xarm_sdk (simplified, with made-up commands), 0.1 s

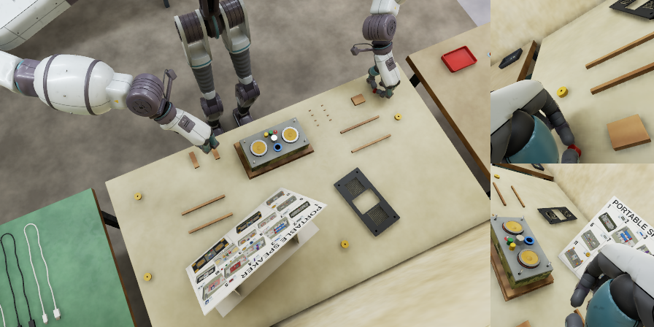R 439 -237 187, -1 0 -100, 82 57 -1, 2, tips 24 42 133, 27 74 135, 9 55 93. L 448 458 11, 0 0 -100, -97 -24 0, 0, tips 24 -43 133, 27 -71 135, 9 -55 87. Base. Camera 861 -262 1185, -29 12 -95, 41 91 -1
right.set_servo_cartesian([439.2, -236.5, 186.7, -179.6, -0.1, 124.5])
right.set_gripper_position(17)
right.move_thumb(24.3, 41.8, 133.0)
right.move_index(27.1, 74.4, 135.3)
right.move_middle(8.7, 54.6, 93.0)
left.set_servo_cartesian([447.5, 458.4, 10.6, 179.9, 0.0, -75.9])
left.set_gripper_position(0)
left.move_thumb(24.1, -43.1, 132.8)
left.move_index(27.0, -70.9, 135.3)
left.move_middle(8.6, -54.7, 87.1)
base.move(0.0, 0.0, 0.0)

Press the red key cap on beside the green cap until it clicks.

right.set_servo_cartesian([439.3, -236.4, 186.8, -179.6, -0.1, 124.5])
right.move_thumb(24.4, 41.9, 133.0)
right.move_index(27.1, 74.5, 135.4)
right.move_middle(8.0, 54.7, 92.3)
left.set_servo_cartesian([448.2, 452.6, 11.6, 179.9, 0.0, -75.4])
left.set_gripper_position(2)
left.move_thumb(24.5, -45.4, 131.8)
left.move_index(28.0, -68.8, 134.3)
left.move_middle(8.5, -54.7, 87.2)
base.move(0.0, -0.1, 0.0)
